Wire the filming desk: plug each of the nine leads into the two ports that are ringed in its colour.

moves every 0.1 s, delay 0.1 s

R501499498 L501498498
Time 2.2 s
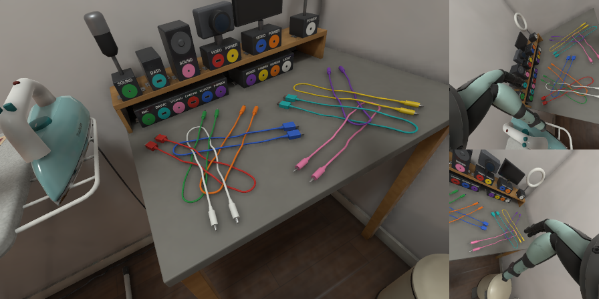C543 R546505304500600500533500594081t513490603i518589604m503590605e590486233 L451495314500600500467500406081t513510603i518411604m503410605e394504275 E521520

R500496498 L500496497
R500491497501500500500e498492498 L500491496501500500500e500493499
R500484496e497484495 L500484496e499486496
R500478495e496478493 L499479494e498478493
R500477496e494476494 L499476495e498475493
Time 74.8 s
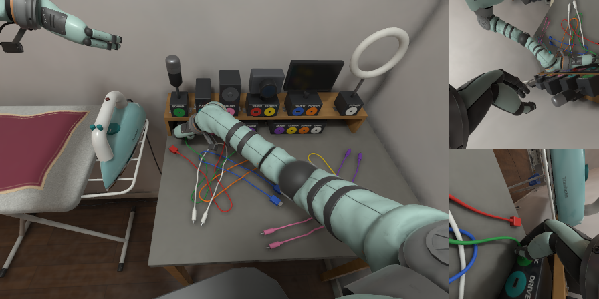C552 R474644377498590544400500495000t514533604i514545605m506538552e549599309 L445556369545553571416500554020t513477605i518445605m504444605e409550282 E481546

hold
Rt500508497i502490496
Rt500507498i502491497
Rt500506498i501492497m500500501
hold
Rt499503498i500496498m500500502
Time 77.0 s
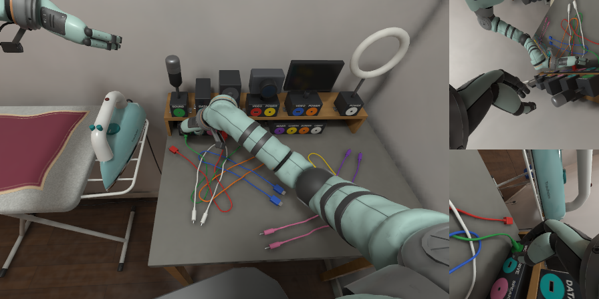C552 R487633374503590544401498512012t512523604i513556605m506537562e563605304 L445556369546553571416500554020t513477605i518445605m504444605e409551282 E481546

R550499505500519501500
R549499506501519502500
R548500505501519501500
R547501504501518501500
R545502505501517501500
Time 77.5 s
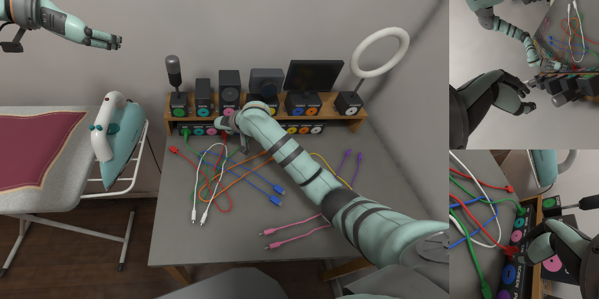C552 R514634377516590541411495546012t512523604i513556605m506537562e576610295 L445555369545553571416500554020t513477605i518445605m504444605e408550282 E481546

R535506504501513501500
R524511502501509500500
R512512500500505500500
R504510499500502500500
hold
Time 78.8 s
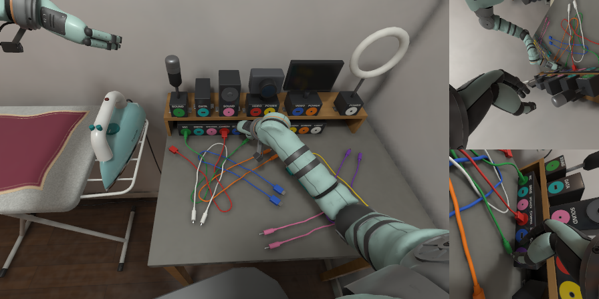C552 R528640379522590538421493561012t512523604i513556605m506537562e580612290 L445555369545553571416500554020t513477605i518445605m504444605e408550283 E481546

hold
hold
R500503499500502500500
R500509499500503500500
R500513499500503500500
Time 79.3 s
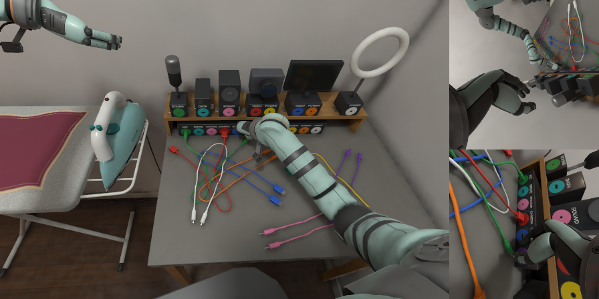C552 R528642379523590538422493563012t512523604i513556605m506537562e579613289 L445555369545553571416500554020t513477605i518445605m504444605e408550283 E481546

R500515498500502500500
R500512498
R500508499
R500504499
R500503500500501500500
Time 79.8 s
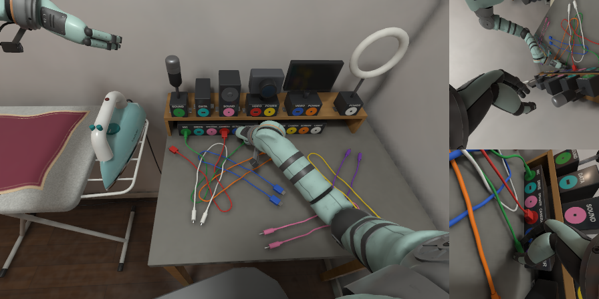C552 R528647379524590537424493564011t510523604i513556605m506537562e578614289 L445555369545553571416500554020t513477605i518445605m504444605e409551283 E481546

Rt504499501
hold
Rt504502501i500497500
R502503500t503505500i500495500
Rt503506500i500495500
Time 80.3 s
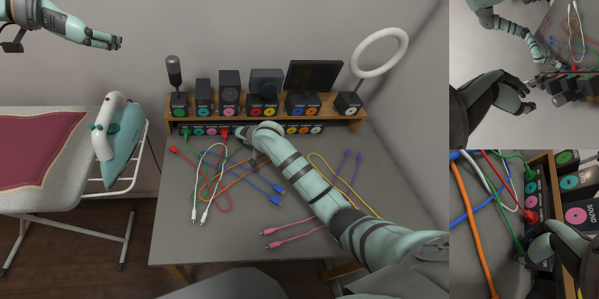C552 R528647379524590537424494565009t510523605i513553606m506537562e577614289 L445555369545553571416500554020t513477605i518445605m504444605e409550283 E481546

Rt503507500i500494500
Ri500494500
Rt504506500i501494500
Rt504507499i501493499
Rt504505499
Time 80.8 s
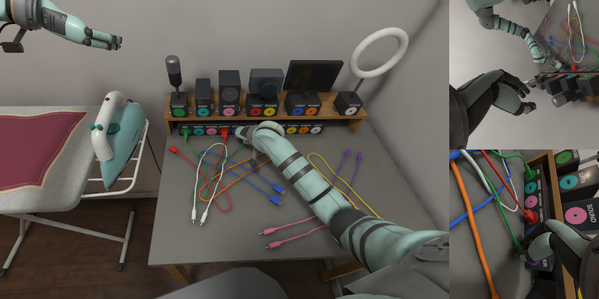C552 R528647379524590537424493565003t509527605i513549606m506537562e577614289 L445555369545553571416500554020t513477605i518445605m504444605e409550283 E481546

Rt504508498i502492497m500500499
Rt504513496i502487495m500500497
R502502499t504516495i503484493
R502499499m500500497
R502494499m500500497
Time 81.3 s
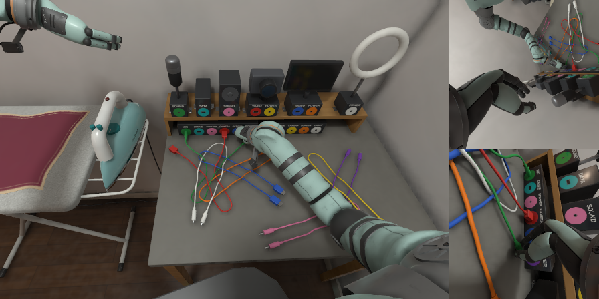C552 R528647379524590537424493565001t510529604i514548606m506537559e577614288 L445556369545553571416500554020t513477605i518445605m504444605e409550283 E481546

R502486498
R503480494500502500500t503511497i501489496m500500497
R506484486500506500500t502507498i500492498
R509491478500510500500t503507498m500500498
R512496474500513500500t503508498m500500498
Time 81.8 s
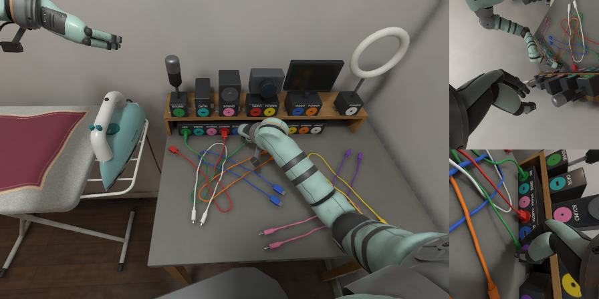C552 R531641373526590535430493571002t510528605i513548606m506537556e578616284 L445555369545553571416500554020t513477605i518445605m504444605e408550282 E481546

R513499472500514500500t503510497i502489496
R514500471500515499500t502512496i502488495m500501498
R514500470500515499500t501513496i502487495
R514500470500515499500t502515495i503486494
R514500471500514500500t502516495i503485494e493507473
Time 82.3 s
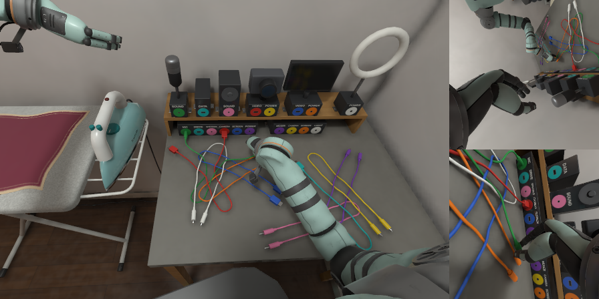C552 R538641358535590527452493587002t511528605i514547606m506538553e574622267 L445555369545553571416500554020t513477605i518445605m504444605e408550283 E481546

R513501472500514500500e499504477
R512502474500513499500t502515495e503502482
R509506482500509499500t502513496i500487495e504501487
R505510490500505500500t503511497i500488496e502501492
R502511495t502507498i499492497e501500496
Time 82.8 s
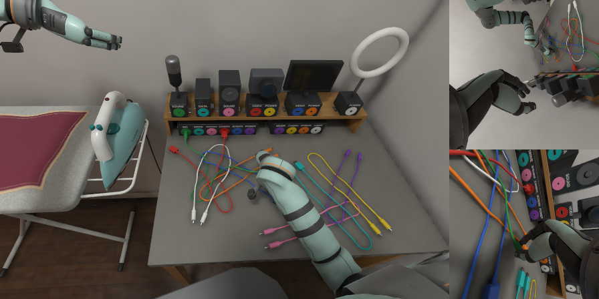C552 R544645346540590519470493595002t511529605i515548606m506538553e575624257 L445555369545553571416500554020t513477605i518445605m504444605e409550283 E481546

R500508498e501500499
R500503499m500499501e500500501
R500500499500500500500e500500502
hold
hold
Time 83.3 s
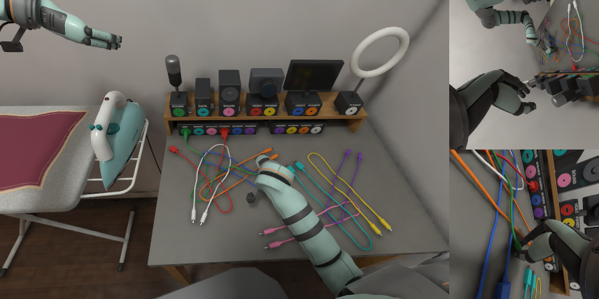C552 R544647346540590519470493595002t511528605i513548606m506537554e576624257 L445555369545553571416500554020t513477605i518445605m504444605e408550283 E481546

Rt501506499i501494498
Rt500502500i500498500
Rt500499500i500501500
Ri500501500
Rt500498499i500501499
Rt500498500i500502500
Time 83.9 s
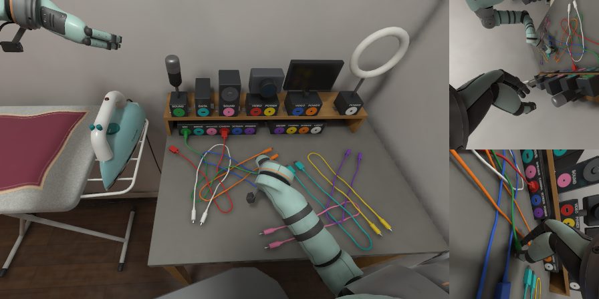C552 R544647346540590519470493595005t511526605i513550606m506537554e576624257 L445555369545553571416500554020t513477605i518445605m504444605e408550283 E481546

Rt500494500i499507500m500500501
Rt501494500i499507499m500500502
Rt502497500i500505499m500499506
Rt501500500
Rt501502500m499500503
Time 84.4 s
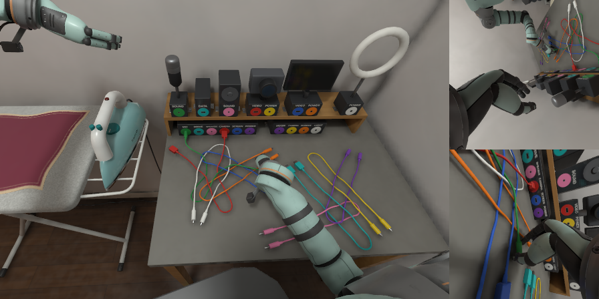C552 R544647346540590519470493595013t512521605i513556605m506536558e576624257 L445555369545553571416500554020t513477605i518445605m504444605e409550283 E481546

R501497499t501502500i500499500m499501503
R501494499i500499500m500500502
R500487499m500500502
R500481499
R500482499e497500506
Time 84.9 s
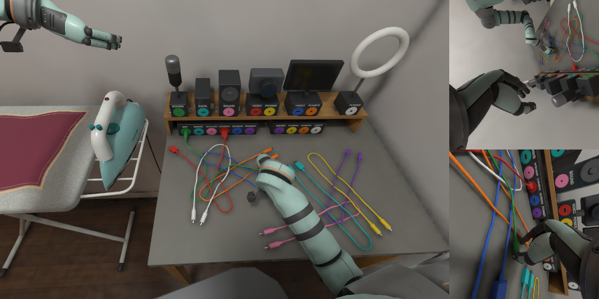C552 R544643346540590519470493595011t512523605i513556605m505536562e574624257 L445555369545553571416500554020t513477605i518445605m504444605e408550283 E481546

R500487499e501499508
R500493500e501499506
R500497499
hold
hold
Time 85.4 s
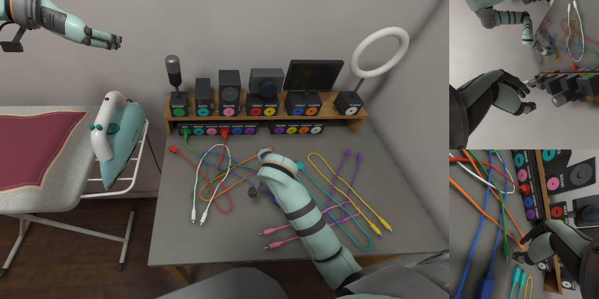C552 R544639346540590519470493595011t512523605i513556605m505536562e575624259 L445555369545553571416500554020t513477605i518445605m504444605e408550283 E481546

hold
Rt500496501i499505501
Rt500486502i499515502
Rt500475500i499526500
Rt500472498i500526498
Rt501479497i501518497
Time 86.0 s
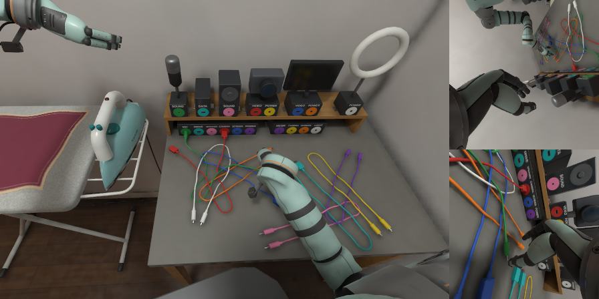C552 R544639346540590519470493595051t512497605i512584605m505536562e575624259 L445555369545553571416500554020t513477605i518445605m504444605e408550283 E481546

hold
hold
hold
Rt500502501i500493502
Rt500508501i500487496
Rt500511497i500484490
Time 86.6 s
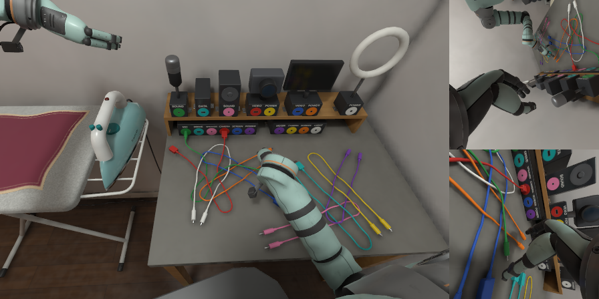C552 R544639346540590519470493595055t513492604i513581605m505536562e575624259 L445555369545553571416500554020t513477605i518445605m504444605e408550283 E481546

Rt500511493i500488486
Rt500508494i500491491
Rt501503494i501490496
Rt500499490i501490499
Rt499501488i501492500
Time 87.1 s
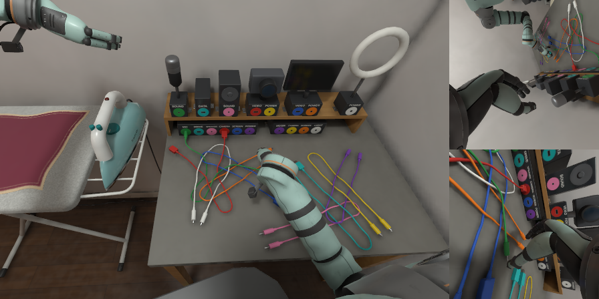C552 R544639346540590519470493595031t514507601i513564592m505536562e575624259 L445555369545553571416500554020t513477605i518445605m504444605e408550283 E481546

Rt500508492i501495500
Rt501510495i501496500
Rt501510497i500497500
Rt501509499
Rt500502499i500499499
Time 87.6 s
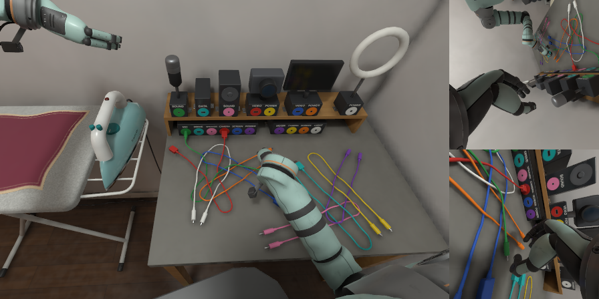C552 R544639346540590519470493595016t514518591i514556592m505536562e575624259 L445555369545553571416500554020t513477605i518445605m504444605e408550283 E481546

Rt500500499i501496498m500500499
Rt500501500i500501500m500500501
Rt500503500i499501501m500500501
Rt500504500i499502501
Rt500501500i500498500
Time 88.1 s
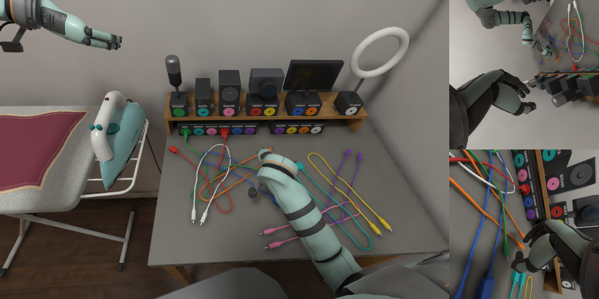C552 R544639346540590519470493595013t514521590i514555592m505536562e575624259 L445555369545553571416500554020t513477605i518445605m504444605e408550283 E481546

R499498500t500504499i501495498m500500498
R495494501500497500500t500502500i500501500m500501500
R489490502500492500500i500502500
R480487503501485499500m500500501
R472487505501479499500
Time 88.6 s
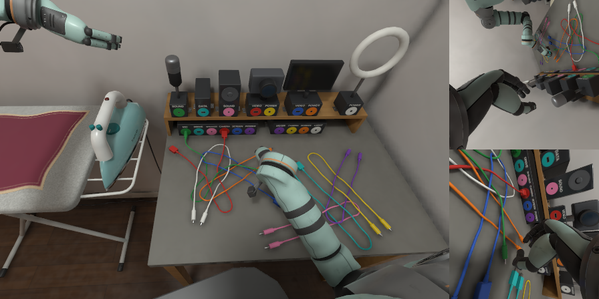C552 R540636347538590523462493592010t514524590i515555591m505537562e575623262 L445555369545553571416500554020t513477605i518445605m504444605e409550283 E481546

R466490507500475499500
R464495508500473499500
R464498508501473500500
R464498508501472500500
R464498508501472500500
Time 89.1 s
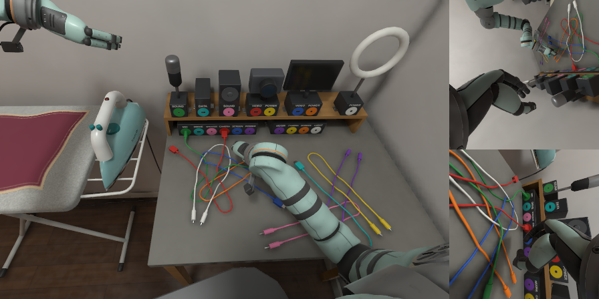C552 R521634352526588539423494564010t514524590i515555591m505537562e580618276 L445555369545553571416500554020t513477605i518445605m504444605e408550283 E481546

R464499508501472500500
R464499508501472501500
R464498508501472501500
R464498508501473500500
R464498509500473500500
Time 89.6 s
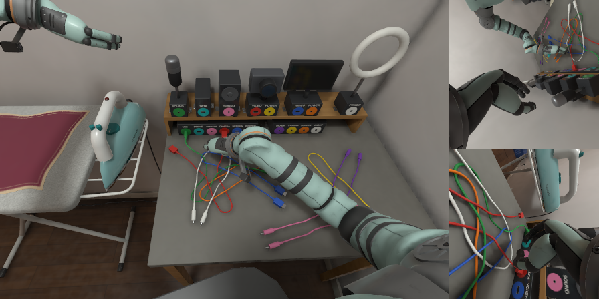C552 R500634357503587549402494517010t514524590i515555591m505536562e580609295 L445555369545553571416500554020t513477605i518445605m504444605e408550283 E481546

R464498509500472501500
R465498509501473501500
R465498510501473501500
R464498510501473501500
R466500509501474501500
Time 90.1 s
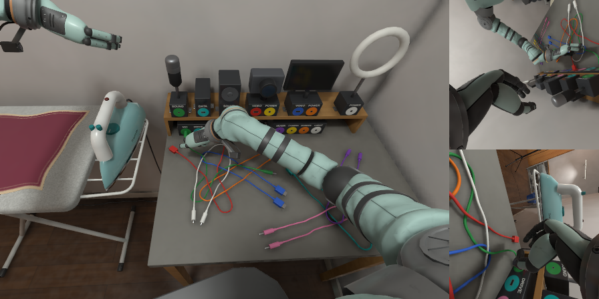C552 R478634363476586544408494462010t514524590i515555591m505536562e567597311 L445555369545554571416500554020t513477605i518445605m504444605e408550282 E481546

R470504507501477501500
R478510505501483501500
R487516502501490501500
R495515499
R499511499500499500500
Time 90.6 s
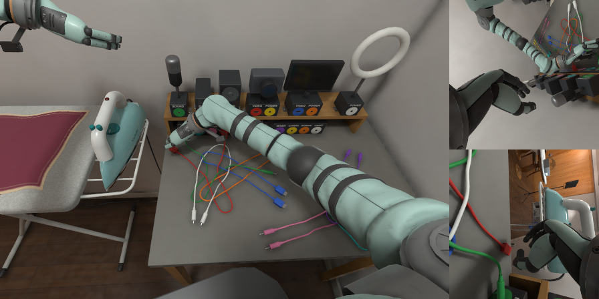C552 R467641365463586537422493438010t514524590i515555591m505536562e550593314 L445555368545553571416500554020t513477605i518445605m504444605e409550282 E481546

R501506499
hold
hold
hold
R501503498
